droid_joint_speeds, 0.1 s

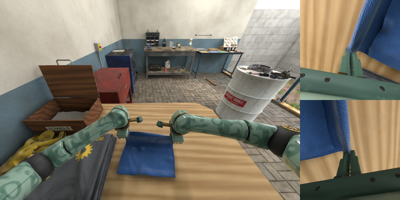R joints 75 35 -88 109 80 -95 14, 489 -123 900, 33 3 -94, 94 1 34, 4. L joints 53 27 -56 103 77 -118 7, 515 133 900, 33 1 -95, -95 -2 -33, 4. Torso joints 344. Base. Head 0 36. Camera 152 0 1396, 81 0 -59, 0 -100 0

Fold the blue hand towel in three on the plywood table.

[-0.23, 0.16, -0.25, 0.86, -0.88, -0.40, 0.95, 0.99, -0.52, 0.30, -0.10, 0.98, -0.84, -0.01, 0.39, 0.98, 0.000, 0.000, 0.000, 0.00, 0.00, 0.00]
